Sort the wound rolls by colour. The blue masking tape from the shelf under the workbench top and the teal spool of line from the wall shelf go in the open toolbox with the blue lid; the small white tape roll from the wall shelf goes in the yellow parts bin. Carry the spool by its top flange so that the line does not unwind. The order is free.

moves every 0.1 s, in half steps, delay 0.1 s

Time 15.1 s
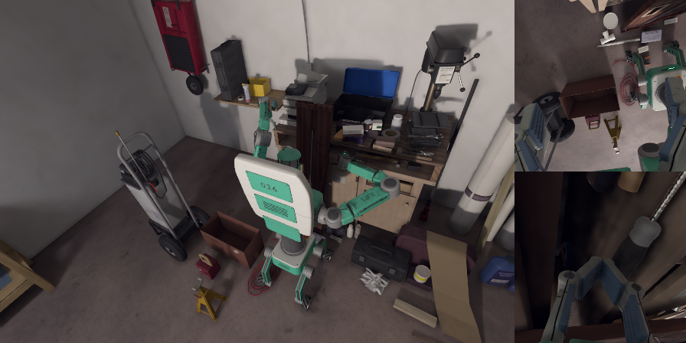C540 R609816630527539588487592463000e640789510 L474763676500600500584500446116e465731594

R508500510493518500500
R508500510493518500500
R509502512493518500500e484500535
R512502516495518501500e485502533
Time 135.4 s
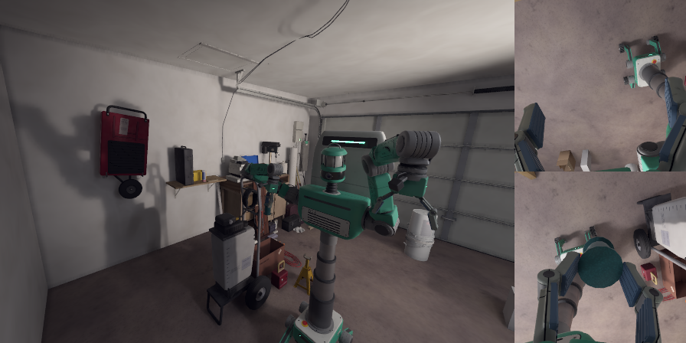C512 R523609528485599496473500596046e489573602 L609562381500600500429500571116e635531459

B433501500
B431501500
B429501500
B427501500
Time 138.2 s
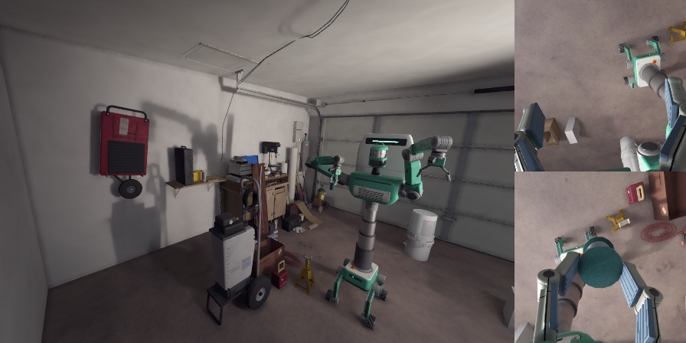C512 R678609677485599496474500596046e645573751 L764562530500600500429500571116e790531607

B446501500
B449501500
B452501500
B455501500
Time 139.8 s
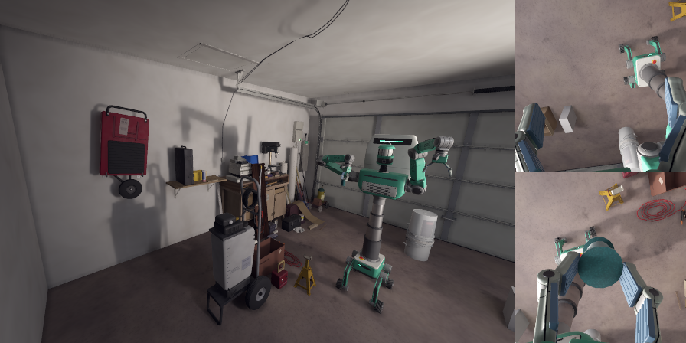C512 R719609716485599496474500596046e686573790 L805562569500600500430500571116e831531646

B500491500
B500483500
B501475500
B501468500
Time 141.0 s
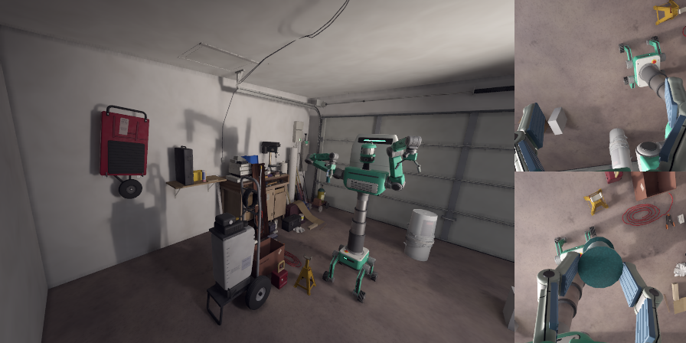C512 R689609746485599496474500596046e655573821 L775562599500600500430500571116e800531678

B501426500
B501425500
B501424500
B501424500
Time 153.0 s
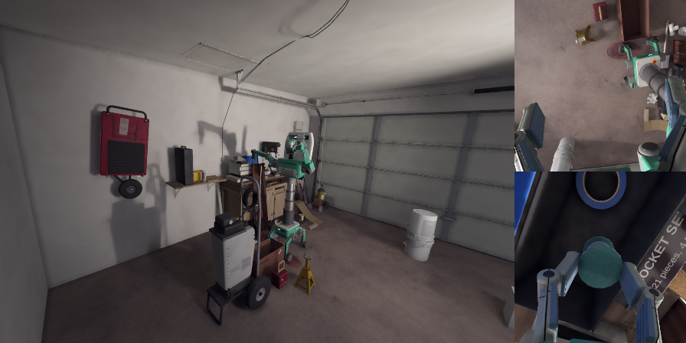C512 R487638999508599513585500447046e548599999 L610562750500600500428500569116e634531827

R503588499
R505584497
R503580497
R503568499
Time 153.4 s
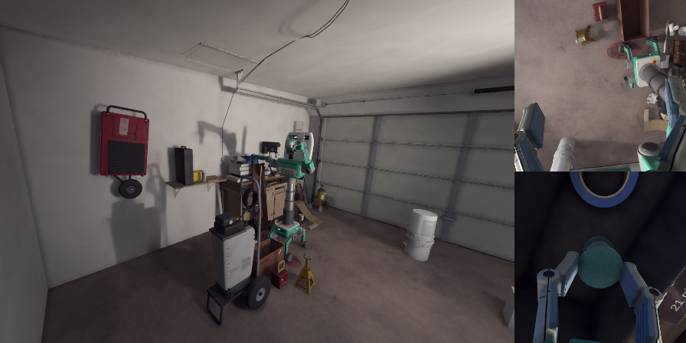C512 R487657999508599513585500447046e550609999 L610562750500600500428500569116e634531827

R503554499
R503536499
R504526499
R504518499
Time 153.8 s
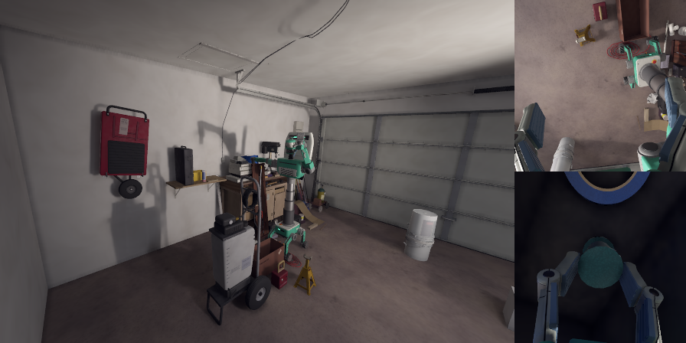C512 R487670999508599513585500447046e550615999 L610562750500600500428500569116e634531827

R504516499
R503510499
hold
hold
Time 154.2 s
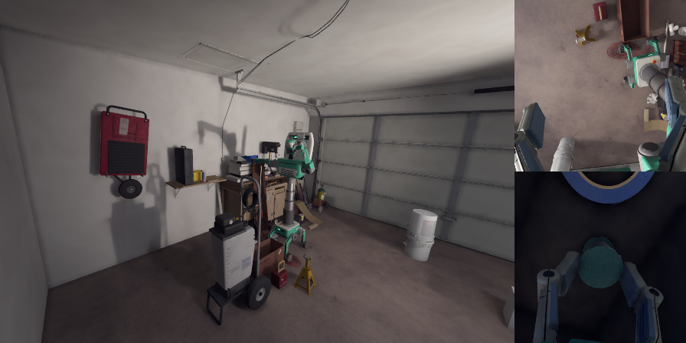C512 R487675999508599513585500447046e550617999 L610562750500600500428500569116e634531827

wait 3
R503494497
hold
hold
R504496499
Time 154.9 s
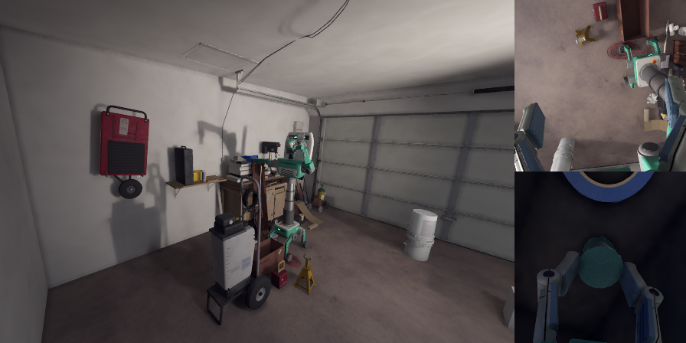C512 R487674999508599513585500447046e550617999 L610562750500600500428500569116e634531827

hold
hold
R503498499
R503502499500500500521
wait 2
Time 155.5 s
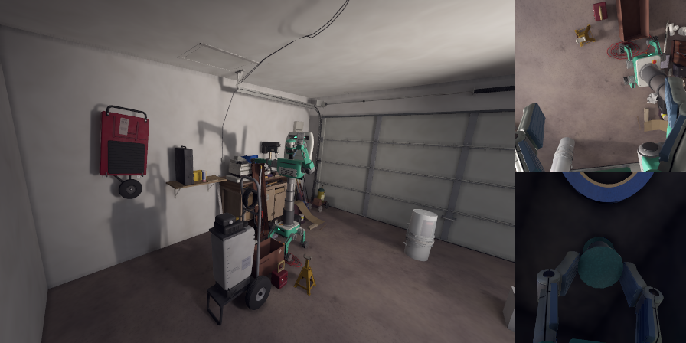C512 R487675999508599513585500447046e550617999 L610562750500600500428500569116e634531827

hold
hold
hold
hold
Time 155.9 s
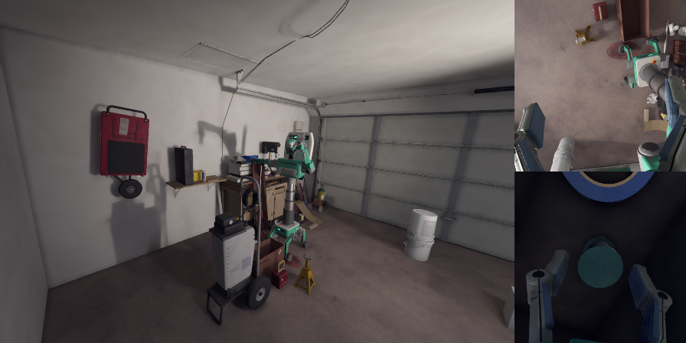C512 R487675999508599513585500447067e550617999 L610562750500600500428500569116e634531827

hold
R504494499
R504478499
R504456499
R503434499
R503420499
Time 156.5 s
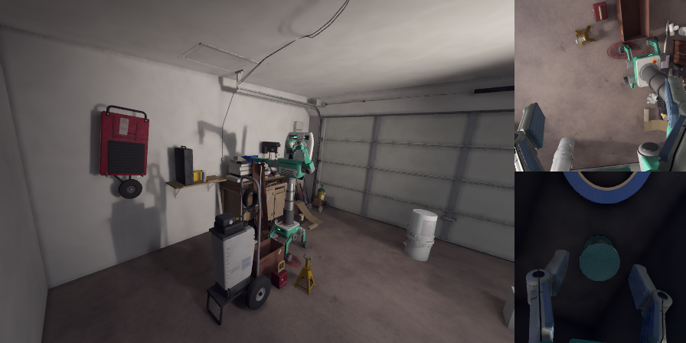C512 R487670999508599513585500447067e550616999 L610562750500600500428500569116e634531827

R503406499
R503398499
R503394497
R506394495499500502507
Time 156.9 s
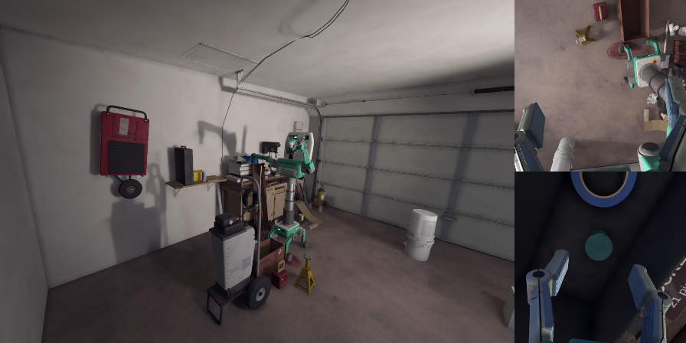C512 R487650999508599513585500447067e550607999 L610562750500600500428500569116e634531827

R507394490497500503500
R510396482493500502518
R513402473491500503500e493448489
R514414469490500505506e506444489
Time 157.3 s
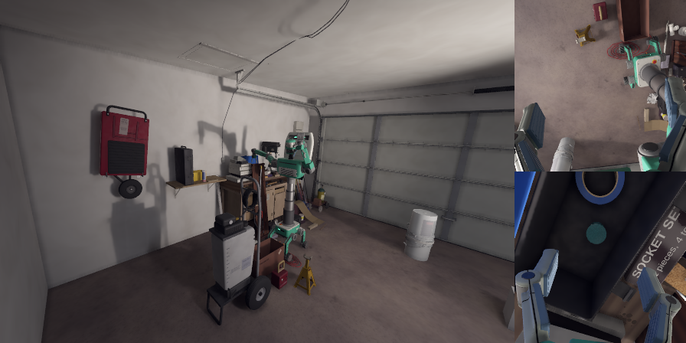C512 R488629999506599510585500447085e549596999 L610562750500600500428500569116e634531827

R515432473492500506500e509454490
R512450481492500504500e503468490
R508474488495500503500e497484495
hold
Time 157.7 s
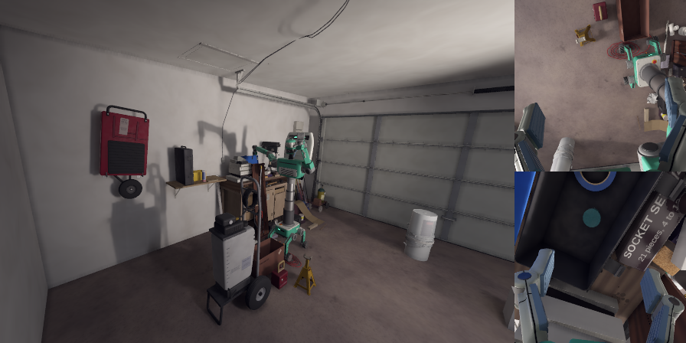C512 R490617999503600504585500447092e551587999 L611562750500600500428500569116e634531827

hold
hold
hold
hold
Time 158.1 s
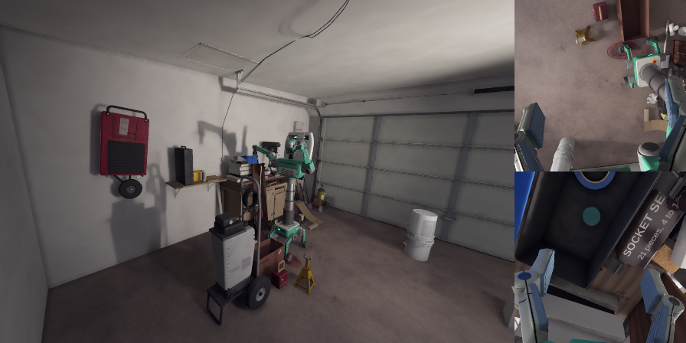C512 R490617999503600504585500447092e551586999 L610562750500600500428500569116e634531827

hold
hold
hold
hold
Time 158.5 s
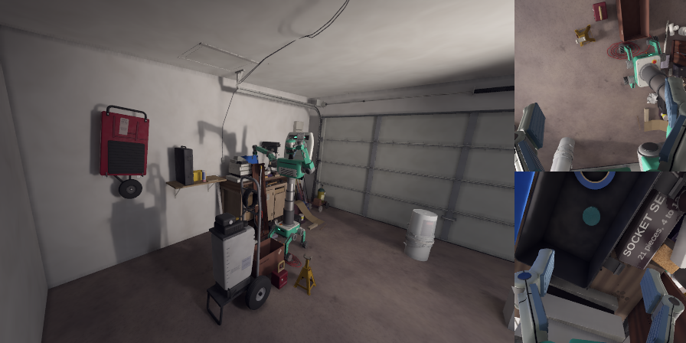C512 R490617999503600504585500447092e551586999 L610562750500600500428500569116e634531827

hold
hold
hold
hold
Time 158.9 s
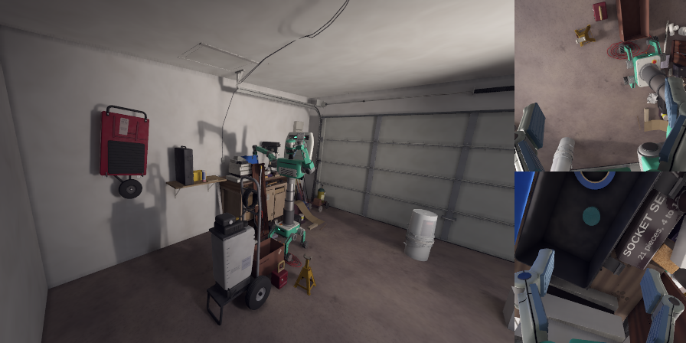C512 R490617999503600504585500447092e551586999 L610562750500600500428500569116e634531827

done
